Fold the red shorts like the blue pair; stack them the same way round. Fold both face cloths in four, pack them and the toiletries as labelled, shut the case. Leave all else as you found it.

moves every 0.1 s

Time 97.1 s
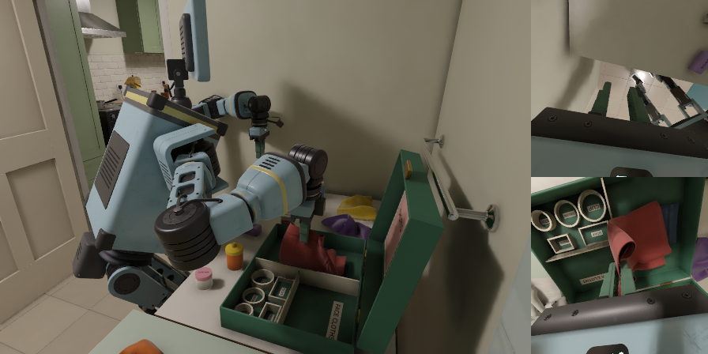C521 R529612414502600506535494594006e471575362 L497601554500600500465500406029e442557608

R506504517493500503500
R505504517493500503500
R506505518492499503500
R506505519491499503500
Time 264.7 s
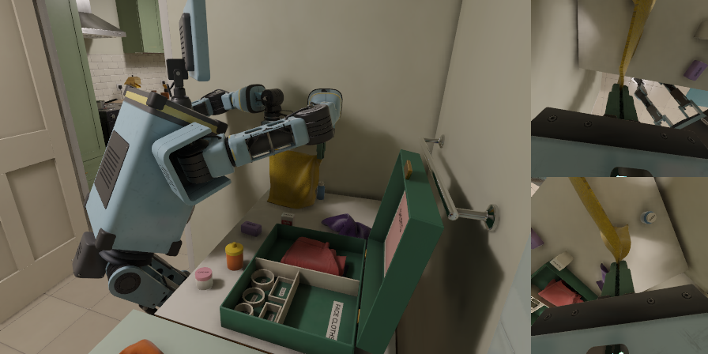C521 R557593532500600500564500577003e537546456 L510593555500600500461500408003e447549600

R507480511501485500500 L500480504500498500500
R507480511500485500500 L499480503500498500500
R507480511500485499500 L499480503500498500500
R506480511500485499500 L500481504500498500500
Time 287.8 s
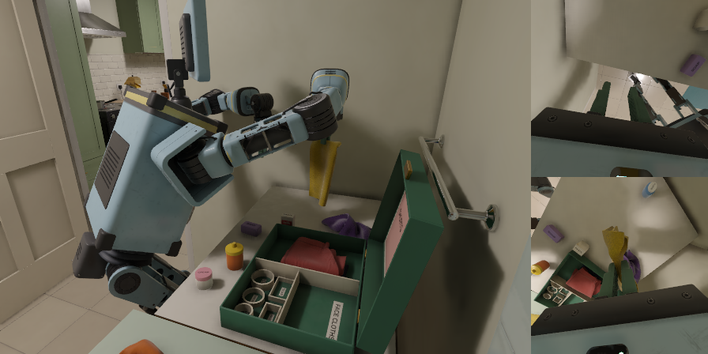C521 R557574512500600500578500563008e535538439 L499598549500600500466500406031e444549604

R504488501500483499500
R504488500500483499500
R504489500500483500500
R504489501500483500500e498495505
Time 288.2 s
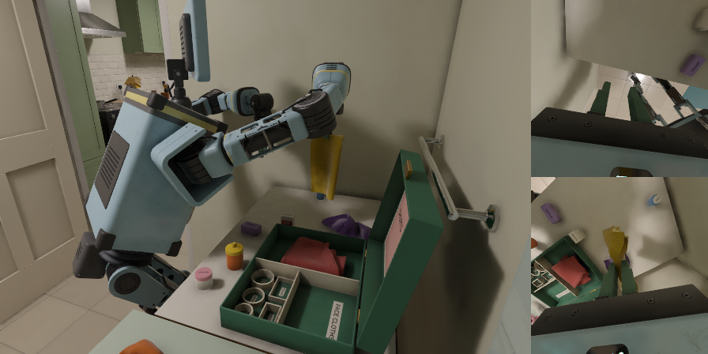C521 R558569513500600500559500581008e535537441 L499598549500600500466500406031e444549604

R503491501500482500500e498495504
R503491501500482499500
R503493501500483499500
R503495501500483500500
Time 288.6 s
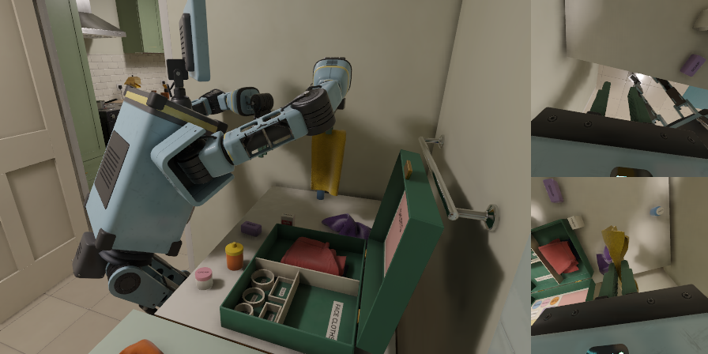C521 R560565513500600500535500593008e534535443 L499598549500600500466500406031e444549604

R503497501500483500500
R503497501500484500500
R502498501500490500500
hold
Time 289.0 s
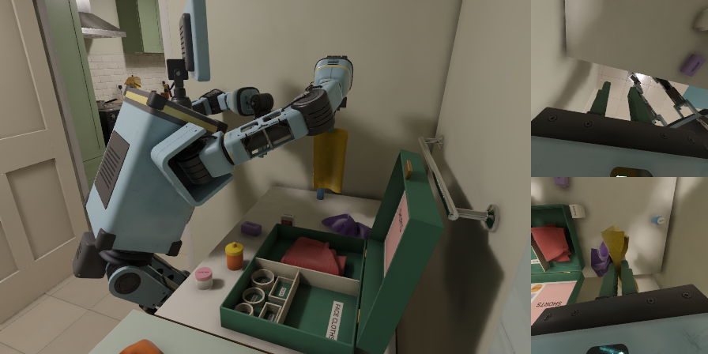C521 R561564514500600500518500598008e534536445 L499598549500600500466500406031e444549604

hold
hold
hold
hold
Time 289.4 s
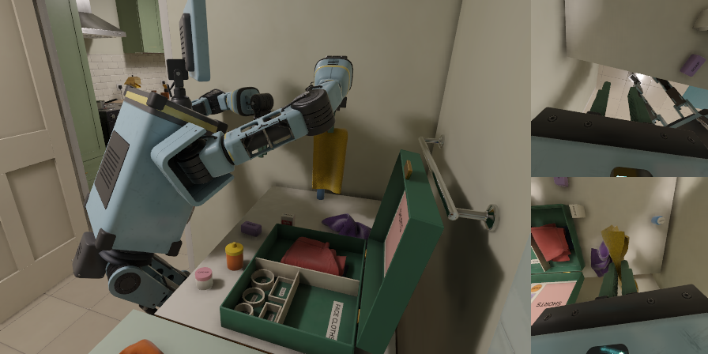C521 R561564514500600500518500598008e534536445 L499598549500600500466500406031e444549604

hold
hold
hold
hold
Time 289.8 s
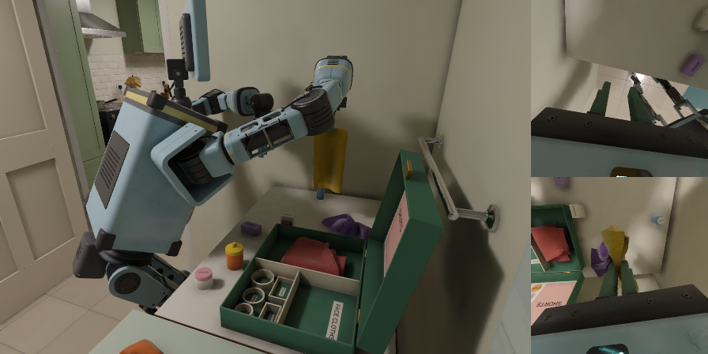C521 R561564514500600500518500598008e534536445 L499598549500600500466500406031e444549604

hold
hold
hold
hold
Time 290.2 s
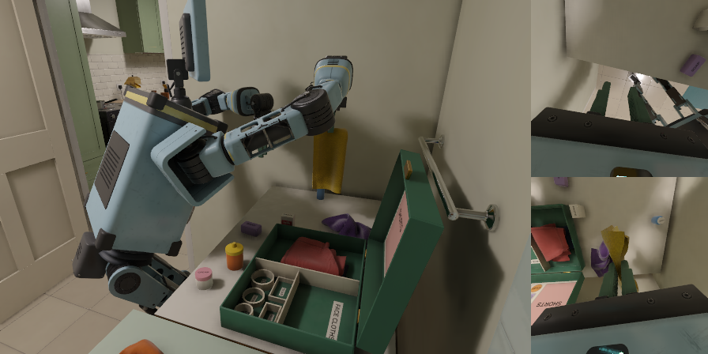C521 R561564514500600500518500598008e534536445 L499598549500600500466500406031e444549604

hold
hold
hold
hold
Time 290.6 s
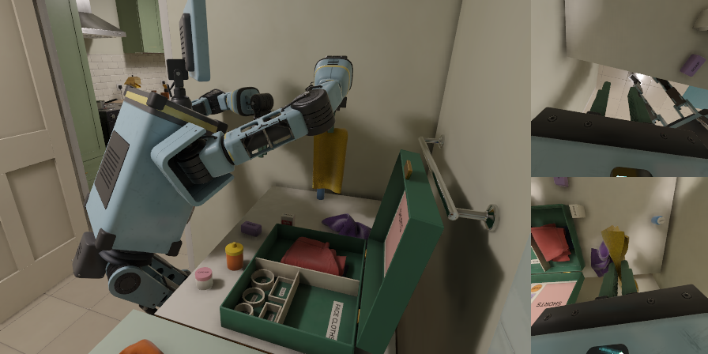C521 R561564514500600500518500598008e534536445 L499598549500600500466500406031e444549604

B500500499
B500500493
B500500483
B500500471
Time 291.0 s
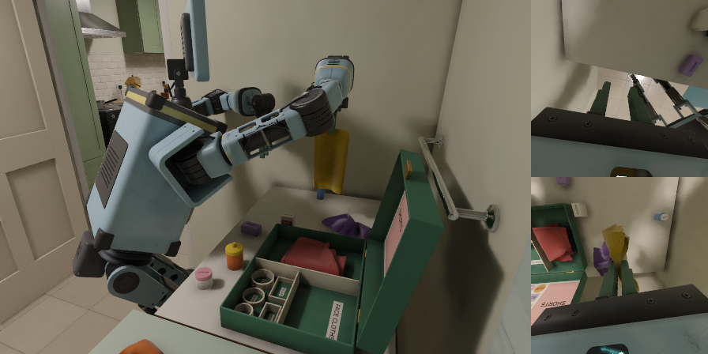C521 R561564508500600500521500598008e533536442 L501598546500600500462500407031e447549603

R500500499 B500500461
B500500451
B500500442
B500500435
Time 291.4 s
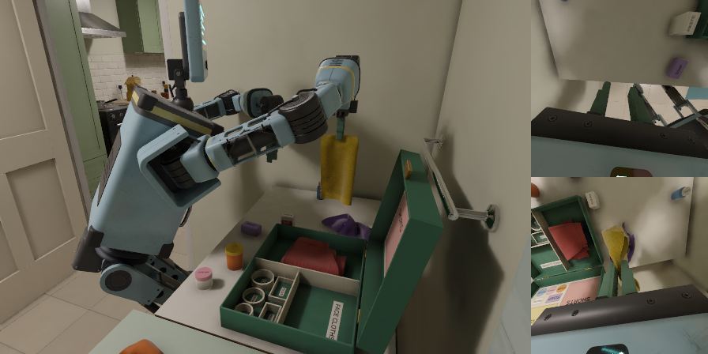C521 R563564484500600500536500593008e526536424 L510598531500600500448500414031e464549596

B500500429
B500500425
B500500423
B500500423
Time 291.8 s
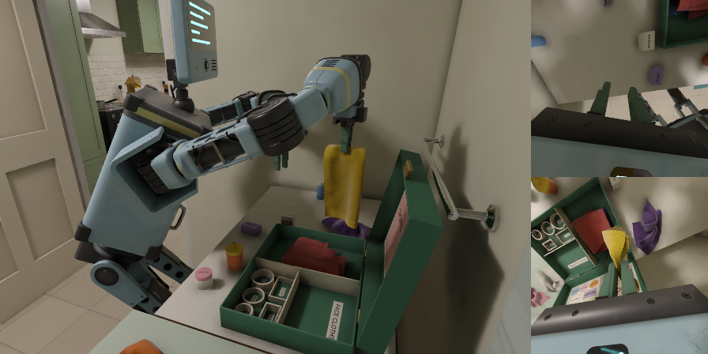C521 R558564448500600500557500582008e509536399 L517598506500600500430500429031e487549581

B500500424
B500500427
B500500432
B500500438
